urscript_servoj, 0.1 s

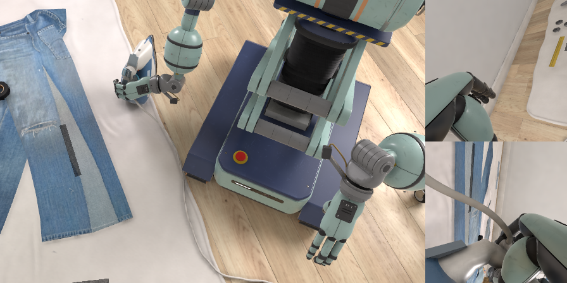R joints -20 29 -25 56 -61 -69 85, 135 -591 129, -30 -83 -47, 90 -40 14, 4, tips 14 36 121, 22 63 123, 4 48 122, -12 56 122. L joints 31 33 -42 120 19 -91 49, 510 152 474, 0 0 -100, -100 0 0, 96, tips 15 12 123, 21 -106 124, 4 -106 125, -13 -107 122. Torso joints 15. Camera 886 -38 1347, -49 -12 -87, -38 92 9
servoj([-0.3542, 0.5068, -0.4307, 0.9841, -1.0648, -1.1982, 1.4816]) # right
rq_move(243) # right
set_thumb([0.014, 0.036, 0.121]) # right
set_index([0.022, 0.063, 0.123]) # right
set_middle([0.004, 0.048, 0.122]) # right
set_ring([-0.012, 0.056, 0.122]) # right
servoj([0.5495, 0.5785, -0.7374, 2.0863, 0.3370, -1.5943, 0.8638]) # left
rq_move(0) # left
set_thumb([0.015, 0.012, 0.123]) # left
set_index([0.021, -0.106, 0.124]) # left
set_middle([0.004, -0.106, 0.125]) # left
set_ring([-0.013, -0.107, 0.122]) # left
set_torso([0.015])

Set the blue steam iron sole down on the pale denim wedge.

servoj([-0.4134, 0.5540, -0.4214, 1.0797, -1.0438, -1.1883, 1.6172]) # right
rq_move(255) # right
set_thumb([0.016, 0.059, 0.113]) # right
set_index([0.020, 0.046, 0.118]) # right
set_middle([0.005, 0.047, 0.122]) # right
servoj([0.5500, 0.5793, -0.7360, 2.0876, 0.3387, -1.5950, 0.8637]) # left
